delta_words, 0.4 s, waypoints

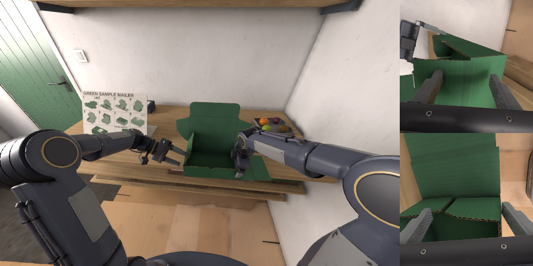R 185 503 414, 3 96 28, -12 29 -95, 105. L -82 473 415, 87 49 -5, -49 87 3, 70. Base. Camera 1416, 1 61 79, 100 -1 0

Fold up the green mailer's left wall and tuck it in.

R down 12 near 3 tipnear 4 close 1 L right 23 down 7 near 1 tipaway 1 tipleft 17 close 10 B500500500
